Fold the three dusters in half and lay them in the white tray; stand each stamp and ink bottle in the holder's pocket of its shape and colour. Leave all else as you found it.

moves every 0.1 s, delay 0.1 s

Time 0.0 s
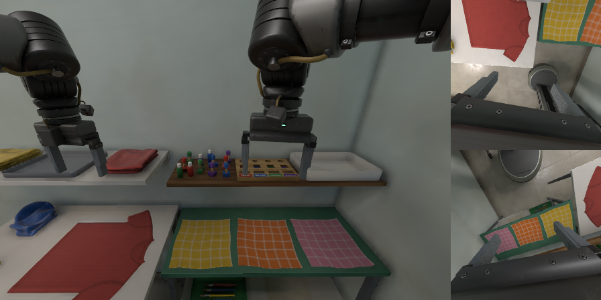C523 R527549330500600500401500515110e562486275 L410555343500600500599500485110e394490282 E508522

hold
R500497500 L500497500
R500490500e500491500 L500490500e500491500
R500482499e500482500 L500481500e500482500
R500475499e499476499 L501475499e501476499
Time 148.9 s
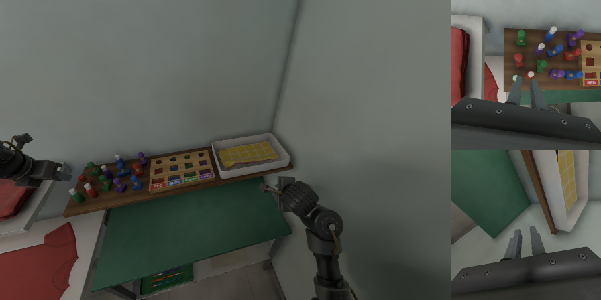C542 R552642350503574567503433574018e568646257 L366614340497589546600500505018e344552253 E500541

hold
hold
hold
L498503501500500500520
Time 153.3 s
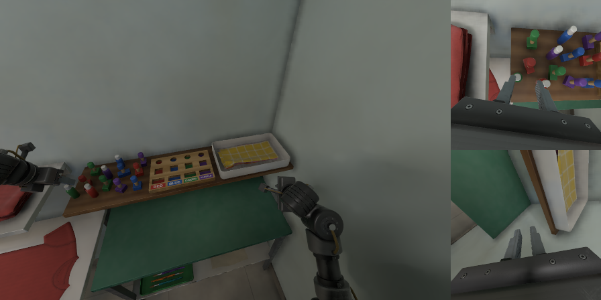C542 R552642350503574567503433574018e568646257 L356625345497589546600500505042e344555254 E500541

L491499503498500499500
L493501503
L495502502
L497503501
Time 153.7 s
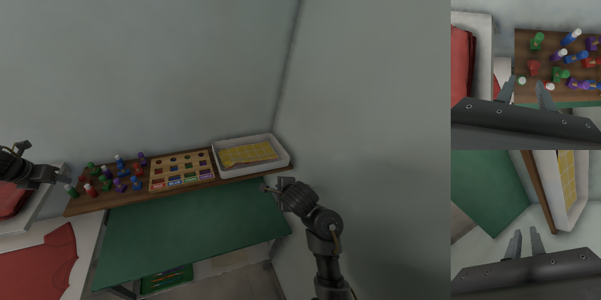C542 R552642350503574567503433574018e568646257 L353625346499590544600499505042e344555255 E500541

L498503500
hold
hold
hold
L500502501
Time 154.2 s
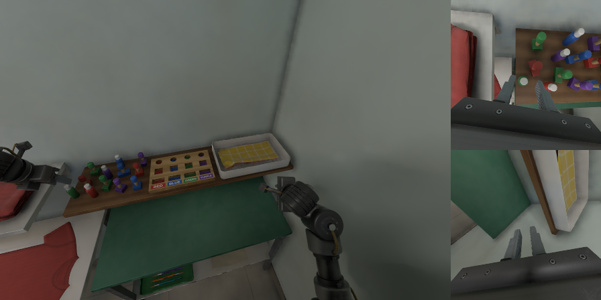C542 R552642350503574567503433574018e568646257 L352626346498590544600499505042e344555256 E500541

L500504501
L500508500
L500510500
L500511500
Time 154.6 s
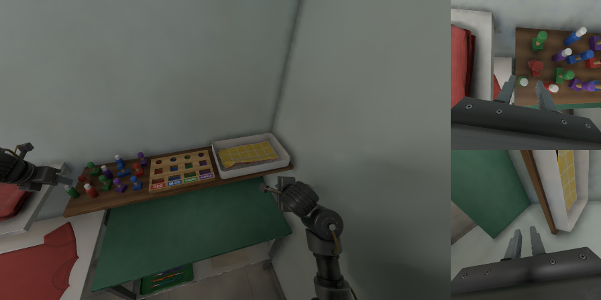C542 R552642350503574567503433574018e568646257 L352628346498590544600499505042e344556256 E500541

L500511501501500500500
L500511500
L500511500
L500511500
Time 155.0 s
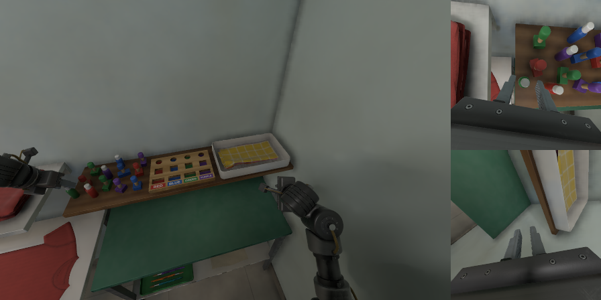C542 R552642350503574567503433574018e568646257 L352633346498589545600499506042e344557256 E500541

L500511501
L500511501
L500510501
L500509500
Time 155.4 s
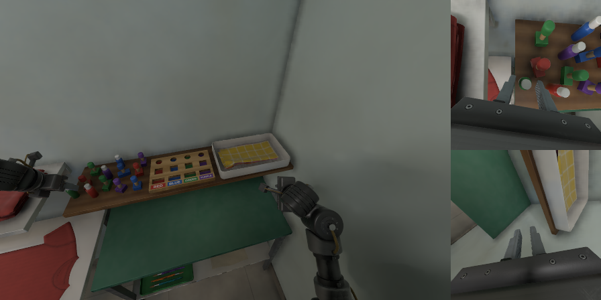C542 R552642350503574567503433574018e568646257 L352637347498589545600499505042e344558257 E500541

L500507500
L500505500
L501504500501500501500
hold
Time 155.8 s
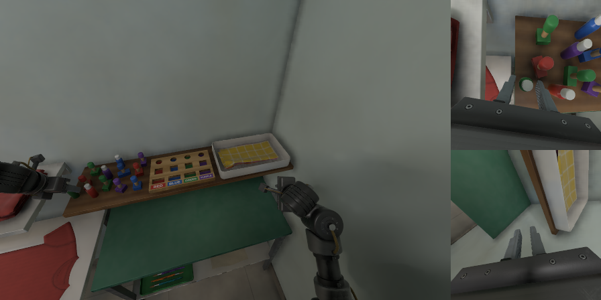C542 R552642350503574567503433574018e568646257 L352640347498589545600499505042e345559258 E500541

L500501499500500500500
hold
hold
hold
